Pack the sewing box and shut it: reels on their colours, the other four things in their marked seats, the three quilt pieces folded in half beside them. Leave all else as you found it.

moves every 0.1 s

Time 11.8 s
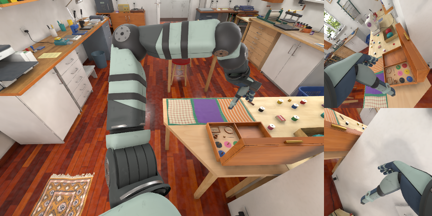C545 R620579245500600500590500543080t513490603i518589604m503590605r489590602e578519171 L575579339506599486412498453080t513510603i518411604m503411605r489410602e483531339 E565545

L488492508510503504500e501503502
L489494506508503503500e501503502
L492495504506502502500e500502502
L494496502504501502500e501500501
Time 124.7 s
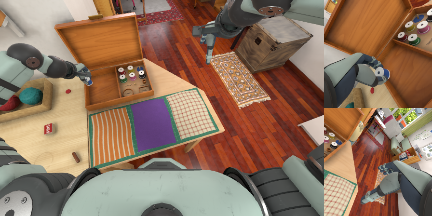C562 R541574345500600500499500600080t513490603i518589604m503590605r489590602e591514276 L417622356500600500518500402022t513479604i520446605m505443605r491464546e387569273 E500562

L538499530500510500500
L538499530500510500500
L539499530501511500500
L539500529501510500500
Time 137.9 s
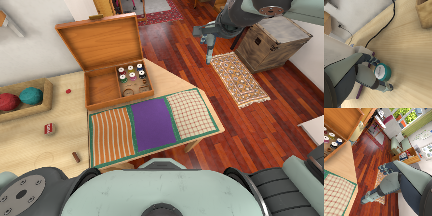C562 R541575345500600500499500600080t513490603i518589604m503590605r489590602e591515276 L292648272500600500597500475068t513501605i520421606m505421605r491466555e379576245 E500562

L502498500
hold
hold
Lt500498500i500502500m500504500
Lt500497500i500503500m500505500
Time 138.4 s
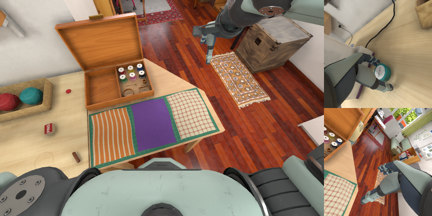C562 R541575345500600500499500600080t513490603i518589604m503590605r489590602e591515276 L292648272500600500597500475067t513501605i520421606m505421605r491466555e379576245 E500562

Lt500497500i500503500m500505500
Lt500497500i500503500m500505500
Lt500497500i500503500m500505500
Lt500497500i500503500m500505500
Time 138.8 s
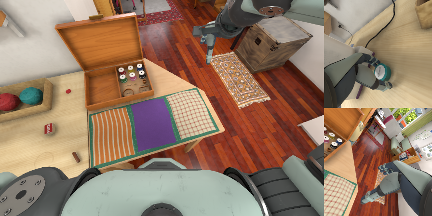C562 R541574345500600500499500600080t513490603i518589604m503590605r489590602e591515276 L292648272500600500597500475058t513497605i520425606m505428605r491466555e379576245 E500562

Lt500497500i500503500m500505500
Lt500497500i500503500m500505500
Lt500497500i500504500m500505500
Lt500497500m500505500
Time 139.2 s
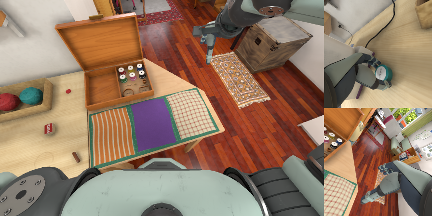C562 R541574345500600500499500600080t513490603i518589604m503590605r489590602e591515276 L292648272500600500597500475049t513494605i519430606m505434605r491466555e379576245 E500562

Lt500502500i500504500m501500500
Li500504500m500499500
Li500504500
Li500505500
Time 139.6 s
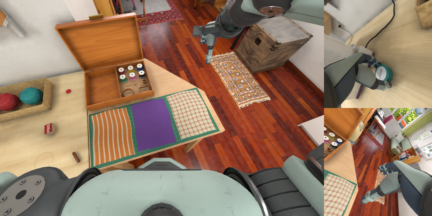C562 R541574345500600500499500600080t513490603i518589604m503590605r489590602e591515276 L292648272500600500597500475049t513495605i519434606m505433605r491466555e379576245 E500562

Li500505500
Lt500501500i500506500
Li500501500
Lt500493500i500503499m500504499
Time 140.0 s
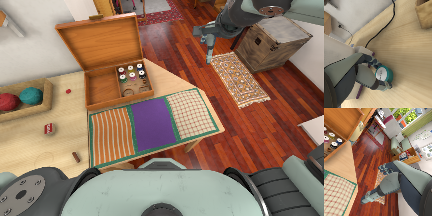C562 R541574345500600500499500600080t513490603i518589604m503590605r489590602e591515276 L292648272500600500597500475049t513497605i520438606m505433605r491466555e379576245 E500562

Lt501485499i500505498m500507498r500500497
Lt501481499i499508498m500508498
Lt501484499
Lt501483498i499511498m500508498r500500498
Lr500500498
Lr500500498
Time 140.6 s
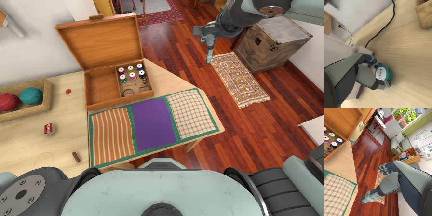C562 R541574345500600500499500600080t513490603i518589604m503590605r489590602e591515276 L292648272500600500597500475043t513494605i520438605m505437605r491466551e379576245 E500562

Lr500500498
hold
Lr500499498
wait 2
Lr500499498
L501494499
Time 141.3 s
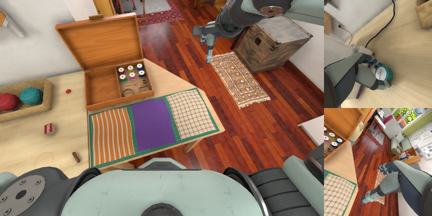C562 R541574345500600500499500600080t513490603i518589604m503590605r489590602e591515276 L292648272500600500597500475043t513494604i520439605m505437605r491464547e379576245 E500562

L501485499
L502473500
L505462501
L513462505500502500500
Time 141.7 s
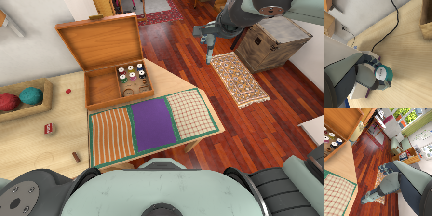C562 R541575345500600500499500600080t513490603i518589604m503590605r489590602e591515276 L293636273500600500597500475043t513494604i520439605m505437605r491464547e379573242 E500562

L524471510500507500500
L534481516500511500500
L542490521500512500500e504493469
L545495524500512499500
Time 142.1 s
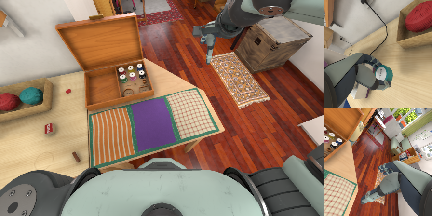C562 R541574345500600500499500600080t513490603i518589604m503590605r489590602e591515277 L308629281499600499592501460043t513494604i520439605m505437605r491464547e380569227 E500562

L546497524500512499500
L546496524501512499500
L546496523501512499500
L546496522500512499500
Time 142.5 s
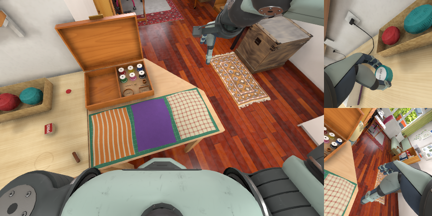C562 R541575345500600500499500600080t513490603i518589604m503590605r489590602e591515276 L327628291500600500583500444043t513494604i520439605m505437605r491464547e381568220 E500562

L546496523500512499500
L545496523500513499500
L545497523500513500500
L545497523501512500500
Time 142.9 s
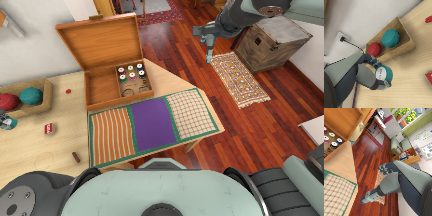C562 R541575345500600500499500600080t513490603i518589604m503590605r489590602e591515276 L346627302499600500571500430043t513494604i520439605m505437605r491464547e381569220 E500562

L546497522500512499500
L546497522500513499500
L546497522500515499500
L546498522500516500500
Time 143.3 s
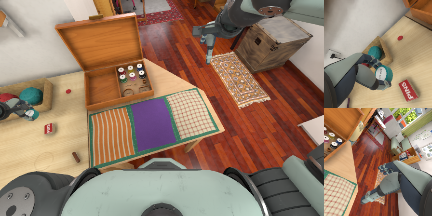C562 R541575345500600500499500600080t513490603i518589604m503590605r489590602e591515276 L365626312500600500555500417043t513494604i520439605m505437605r491464547e380569224 E500562

L546498521500516500500
L546498521500516499500
L546498521500517499500
L545498521500517500500
